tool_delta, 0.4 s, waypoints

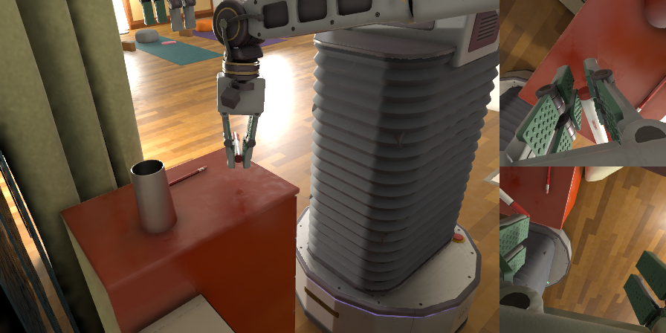R -177 136 842, 0 100 0, -62 0 78, 112. L -38 336 626, -9 99 -11, -99 -10 -8, 16. Camera 430, -3 50 87, 100 5 0

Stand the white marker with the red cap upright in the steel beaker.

R500500501500500500500 L522537403470531530484
